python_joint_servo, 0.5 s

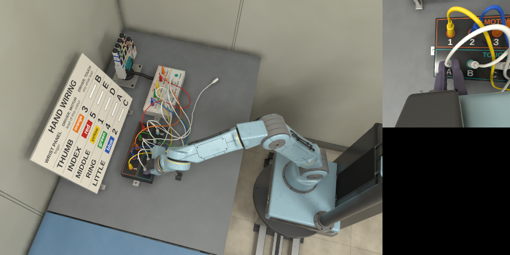R joints -12 32 14 77 -37 40 17, 708 227 61, 63 12 -77, 20 -98 0, 10. Torso joints 236. Base. Camera 468 594 1296, 9 -43 -90, -97 -23 1
arm.servo_j([-0.216, 0.560, 0.251, 1.340, -0.638, 0.702, 0.294])
arm.gripper.move(0.010)
torso.move(0.236)
base.move(0.000, 0.000, 0.000)

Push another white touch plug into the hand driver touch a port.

arm.servo_j([-0.218, 0.557, 0.251, 1.337, -0.638, 0.710, 0.291])
arm.gripper.move(0.025)
